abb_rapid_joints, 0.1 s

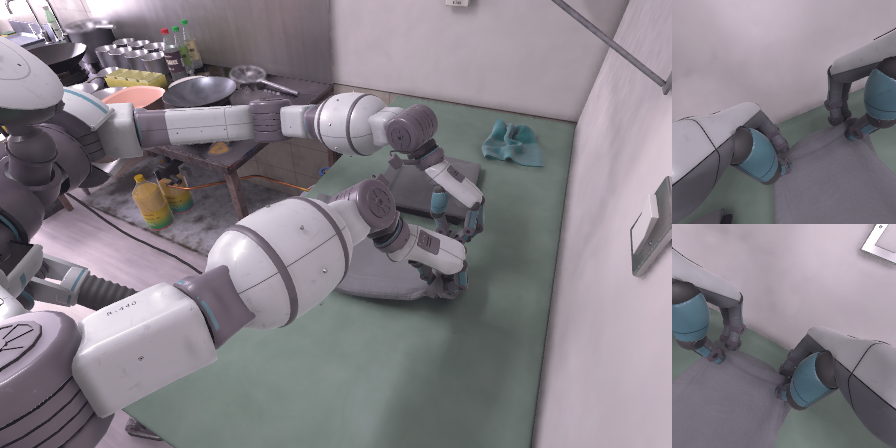R joints 144 36 -110 91 -118 60 -91, 943 -130 115, 16 16 -97, 94 -33 10, 0, tips 22 47 153, 30 68 154, 6 67 154. L joints 118 22 -67 66 73 -61 19, 993 -11 113, -3 -22 -98, -90 43 -7, 0, tips 22 -50 152, 30 -70 153, 6 -71 153. Torso joints 269. Base. Camera 785 -590 697, -6 73 -68, 100 3 -5
T_ROB_R: MoveAbsJ [143.8,36.1,-110.2,91.2,-118.4,60.4,-90.9], vmax, fine, tool0;
T_ROB_R: g_MoveTo 0.3;
T_ROB_R: Set_thumb [22.3,46.9,152.6];
T_ROB_R: Set_index [30.2,68.0,154.4];
T_ROB_R: Set_middle [6.0,67.1,154.1];
T_ROB_L: MoveAbsJ [117.8,22.0,-67.4,66.2,73.5,-61.3,19.1], vmax, fine, tool0;
T_ROB_L: g_MoveTo 0.3;
T_ROB_L: Set_thumb [22.4,-49.8,152.0];
T_ROB_L: Set_index [29.9,-69.6,153.5];
T_ROB_L: Set_middle [6.2,-71.4,153.5];
Set_torso [269.3];
Set_base [0.0,0.0,0.0];

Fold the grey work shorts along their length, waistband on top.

T_ROB_R: MoveAbsJ [144.2,36.0,-110.0,90.7,-118.5,60.5,-91.5], vmax, fine, tool0;
T_ROB_R: g_MoveTo 0.5;
T_ROB_R: Set_thumb [21.6,52.5,150.7];
T_ROB_R: Set_index [29.9,64.5,153.0];
T_ROB_R: Set_middle [6.1,65.3,153.2];
T_ROB_L: MoveAbsJ [118.3,21.7,-67.2,65.8,73.1,-61.1,19.0], vmax, fine, tool0;
T_ROB_L: g_MoveTo 0.0;
T_ROB_L: Set_thumb [22.1,-52.1,151.1];
T_ROB_L: Set_index [29.8,-67.0,152.7];
T_ROB_L: Set_middle [6.3,-70.0,152.8];
Set_base [0.0,0.1,0.0];
